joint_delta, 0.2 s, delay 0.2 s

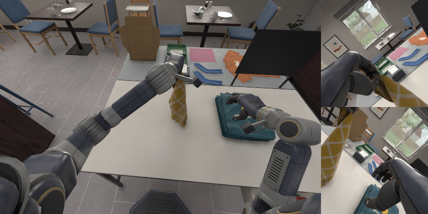R joints 68 18 -45 123 40 -79 -19, 469 -264 1109, 36 9 -93, 90 24 37, 52, tips 15 13 124, 21 80 126, 4 80 125, -13 81 122, -27 83 109. L joints 9 54 -55 97 2 -73 44, 599 -30 1187, 50 -12 -86, -83 20 -51, 0, tips 16 -44 122, 21 -57 125, 5 -55 125, -12 -51 122, -28 -53 109. Torso joints 705. Base. Head 5 52. Camera 109 6 1559, 61 5 -79, 9 -100 0

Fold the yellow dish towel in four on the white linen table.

R505483497479510510464501t500500500i500501500m500500500r500500500l500501500 L555431480508477552484501t502487494i499512495m500504498r500499500l500500500 B500500500
